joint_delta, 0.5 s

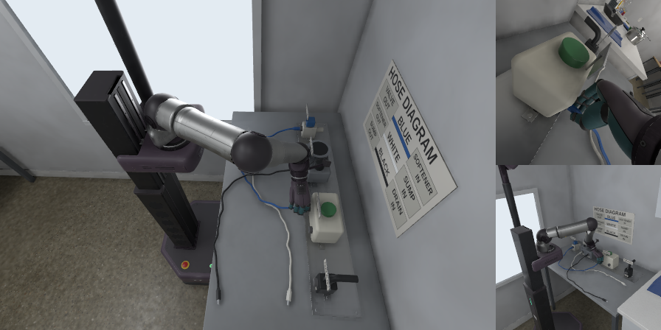R joints 36 81 47 95 72 -77 -30, 525 -113 57, 2 -1 -100, 9 -100 1, 9, tips 15 33 125, 20 59 127, 2 56 125, -12 51 121, -28 50 109. Torso joints 854. Base. Camera 366 -591 975, -6 60 -80, 100 5 -4

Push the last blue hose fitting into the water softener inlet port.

R510492496525485509520491t505538482i499474489m502490495r501496498l500501500 B501500501
